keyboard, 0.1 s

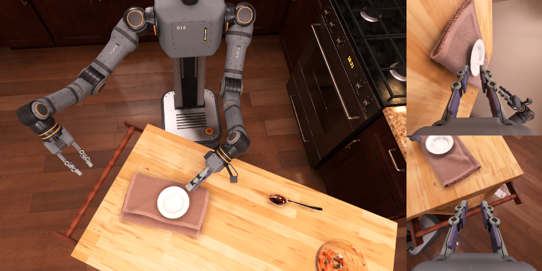R -384 906 324, 44 78 -44, -71 1 -70, 30. L -6 977 279, -70 44 -57, -34 -90 -28, 24. Camera 1948, 3 90 44, 100 -3 0

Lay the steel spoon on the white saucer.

L> d5 r7 w2 q1
